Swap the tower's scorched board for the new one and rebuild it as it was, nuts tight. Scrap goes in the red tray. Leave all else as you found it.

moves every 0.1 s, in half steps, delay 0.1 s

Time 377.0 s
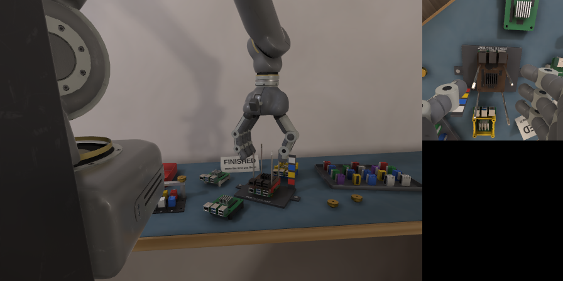C512 R535544405497600501416497555076t500450676i530549678m500549678r470549678e489405351

R500568500
R499562498e523526532
R499546498e516520524
R500528500e510514513
R500512500
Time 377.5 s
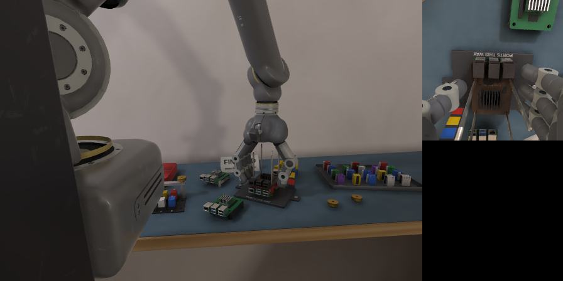C512 R535560404497600501416497555076t500450676i530549678m500549678r470549678e496412359

hold
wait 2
R500500500t500504500i500496500m500496500r500496500
R500502500t500512500i500488500m500488500r500488500
Rt500512500i500488500
Rt500501500i500499500m500499500r500499500
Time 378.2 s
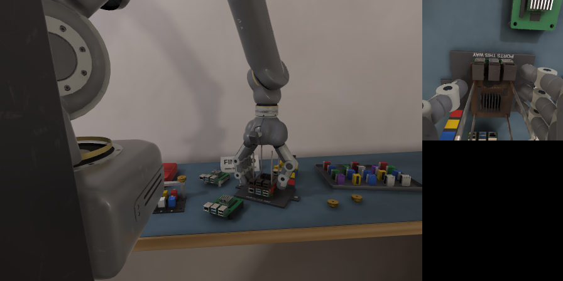C512 R535561404497600501416497555070t500452676i530545678m500546678r470545678e497413360

Rt500503500i500500499m500501500r500501500
R500498500t500506499i500499500m500499500r500499500
R500490500t500508499i500496500m500496500r500496500
R500480500i500496500
R500464500t500507499i500495499m500495499r500495499
R500450500
